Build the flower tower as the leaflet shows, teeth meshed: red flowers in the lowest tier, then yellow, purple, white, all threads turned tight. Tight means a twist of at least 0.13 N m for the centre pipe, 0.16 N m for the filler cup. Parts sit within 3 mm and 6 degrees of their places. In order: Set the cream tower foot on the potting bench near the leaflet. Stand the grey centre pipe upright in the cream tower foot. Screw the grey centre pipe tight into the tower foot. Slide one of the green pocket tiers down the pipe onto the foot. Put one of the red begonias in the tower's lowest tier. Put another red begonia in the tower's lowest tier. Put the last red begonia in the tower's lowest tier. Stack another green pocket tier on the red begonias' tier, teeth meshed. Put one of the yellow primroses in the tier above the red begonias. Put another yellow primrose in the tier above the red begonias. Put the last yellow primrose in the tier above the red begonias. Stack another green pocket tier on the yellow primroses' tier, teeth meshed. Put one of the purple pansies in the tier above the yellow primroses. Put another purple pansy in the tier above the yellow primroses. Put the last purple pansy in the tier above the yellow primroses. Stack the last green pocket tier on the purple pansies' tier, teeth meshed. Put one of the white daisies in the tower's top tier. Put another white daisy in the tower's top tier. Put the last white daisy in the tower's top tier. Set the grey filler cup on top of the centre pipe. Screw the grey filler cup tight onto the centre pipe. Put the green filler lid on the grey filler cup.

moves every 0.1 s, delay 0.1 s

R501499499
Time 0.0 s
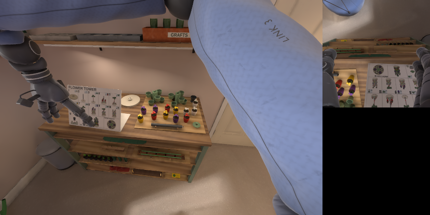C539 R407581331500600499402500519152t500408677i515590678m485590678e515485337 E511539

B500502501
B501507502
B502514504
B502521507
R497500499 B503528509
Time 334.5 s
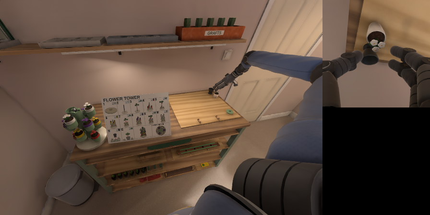C539 R636634486469588535414489451052t500462677i515537678m485537678e657538345 E475539

hold
hold
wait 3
R499502496
R499508494t500501500e500510502
R499514495t500504499i500498500m500498500e499512503
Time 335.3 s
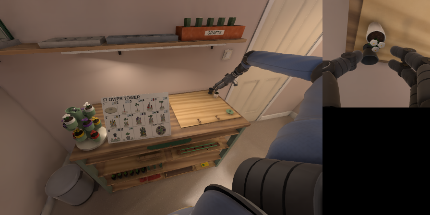C539 R636635486469588535413489451052t500462677i515537678m485537678e658538345 E475539

R499517497t500501500e498513505
R499514499t500503500i500498500m500498500e498511505
R500512498t500499500e497508505
R500507498e498507504
R500502498t500499500e495505506
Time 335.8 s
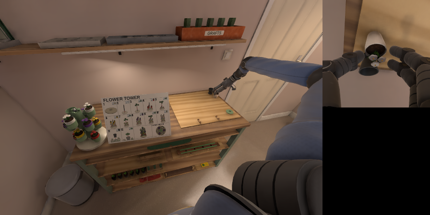C539 R636644485469588535413489451048t500464676i515535678m485535678e658545345 E475539

R499499498500500499500
R499498499
R499498499
Rt500504500i500496500m500496500
hold
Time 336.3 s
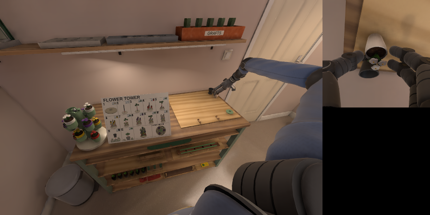C539 R636645485470589535413490451049t500464676i515535678m485535678e658545345 E475539

Rt500505500i500496500m500496500
Rt500501500i500499500m500499500
Rt500504499i500497499m500498499
Rt500506498i500495499m500495499
Rt500508498i500494499m500494499
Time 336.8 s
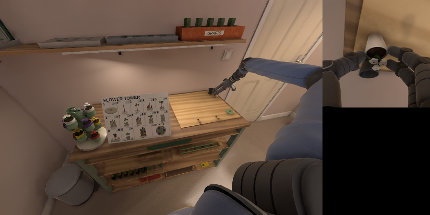C539 R636645485470589535413490451040t500468676i515531678m485530678e658545345 E475539

hold
Ri500491498m500497499
Rt500506499i500490498m500497500
Rm500498500
R499496498e496505505
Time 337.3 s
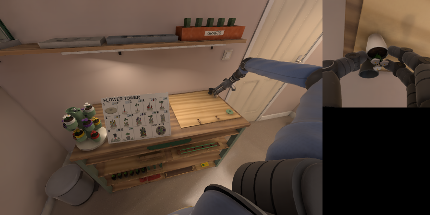C539 R636645485470589535413490451034t500471676i515531678m485524676e658545345 E475539

R497486497i500492499e499506502
R494476493t500505499i500493499m500501500e502503498
R480474483t500504499m500502500e506501491
R467478472498499501500t500503500i500494499m500502501
R460480468t500502500m500502501
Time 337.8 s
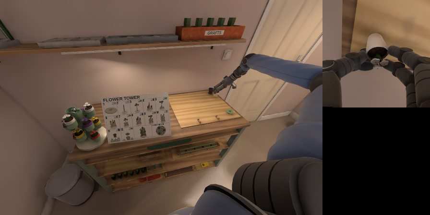C539 R629636480470589535413490451035t500471676i515532679m485524677e663547339 E475539

R459482467497499500500i500495499m500502501
R459483467t500502499m500502500
R459483467497499501500t500501499i500496499
R459483465m500502500
R459483466497499501500t500503499m500501500
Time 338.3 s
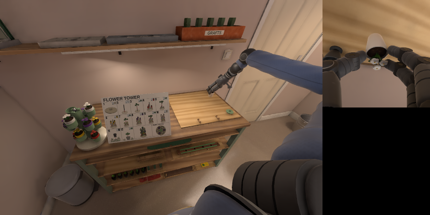C539 R610628464470590532414488451037t500469677i515531679m485526677e668550332 E475539

R458482466497499501500t500506499i500494499m500498500
R458483466497499501500t500507498i500492498m500496499
R458483466497499501500
R459482467496499501500t500506499
R459483467t500504499i500493498m500500501
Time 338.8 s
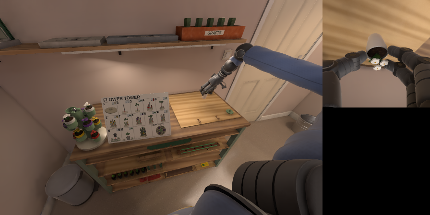C539 R587619446469591529414486451035t500470676i515531678m485524677e670550329 E475539

R458483467497499501500e497493503
R459483466497498501500t500503500i500494499m500502501e496491505
R458481466497498501500t500502500i500495499
R461484469497499501500m500502500
R464485471497499501500t500502499i500496499m500502500
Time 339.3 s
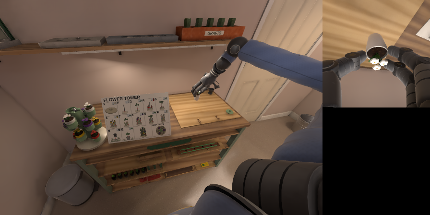C539 R565610428468591525415483450036t500469677i515531678m485525678e668547332 E475539

R464485470497499501500e493489509
R461483468497499501500t500501499i500497499e491485511
R458482466497499500500t500503499i500496499e489483514
R458483466497499500500t500505499i500495499m500499500e488484515
R458483467497499501500t500507498i500493498m500497499e487485515
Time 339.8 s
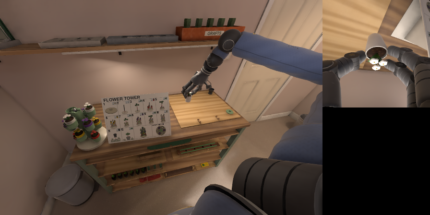C539 R542601409467592521415481450037t500469676i515531678m485527678e661537341 E475539

R458483469e484481516
R456483471498499501500t500505499
R455484474497499501500i500494499
R453486478
R451488483t500504499m500501500e469475524
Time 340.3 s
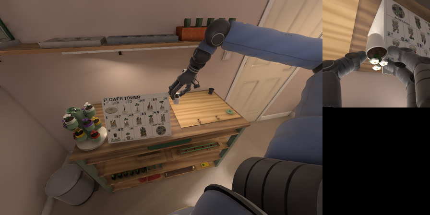C539 R521593395467593517416479451035t500470676i515531678m485524677e652526350 E475539

R449489486499499501500e465472523
R449489489t500503500i500494499
R448489493499499501500
R447491495
R447491496500499501500t500503499i500495499m500501501e455482522
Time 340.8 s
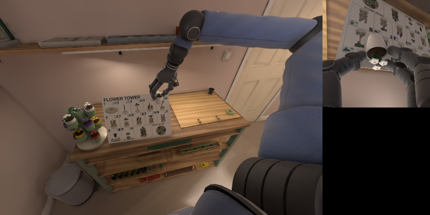C539 R491587388467593515416478450036t500470677i515531678m485525677e624508368 E475539

R446490496t500502499i500496499m500502501e454480519
R446489496501499501500e454482517
R447489497t500501499i500497499e454485515
R448488497500499501500t500502499e454487513
R448487496t500503499i500496499e454488511
